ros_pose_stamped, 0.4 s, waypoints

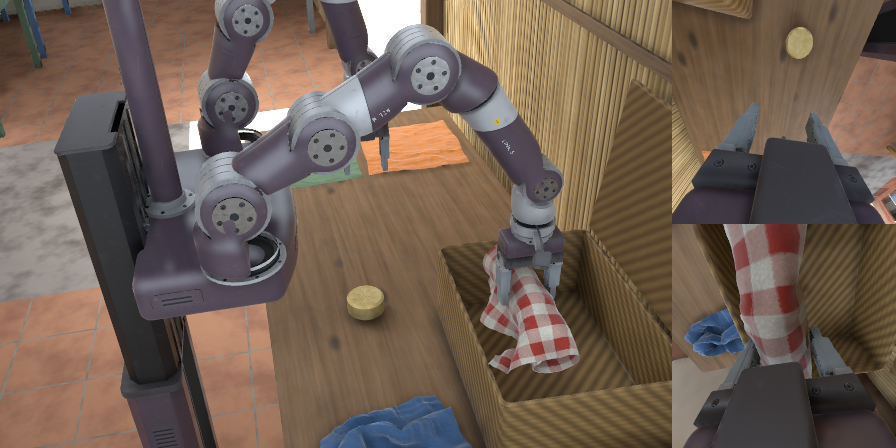R 521 -180 243, 0 0 -100, 100 -3 0, 71. L 321 218 311, -1 0 -100, -100 3 1, 69. Base. Camera 120 -1064 1011, 8 83 -54, 99 -15 -8
right_pose: {position: {x: 0.5210, y: -0.1803, z: 0.2431}, orientation: {x: -0.719, y: -0.695, z: -0.001, w: 0.001}}
right_gripper: {position: 0.0709}
left_pose: {position: {x: 0.3208, y: 0.2184, z: 0.3109}, orientation: {x: 0.697, y: -0.717, z: -0.005, w: 0.002}}
left_gripper: {position: 0.0687}
base: {forward: 0.0000, left: 0.0000, turn_left: 0.000}

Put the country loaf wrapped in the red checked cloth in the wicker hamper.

right_pose: {position: {x: 0.5504, y: -0.1827, z: 0.2155}, orientation: {x: -0.719, y: -0.695, z: -0.002, w: -0.001}}
right_gripper: {position: 0.0685}
left_pose: {position: {x: 0.3207, y: 0.2185, z: 0.3108}, orientation: {x: 0.697, y: -0.717, z: -0.005, w: 0.002}}
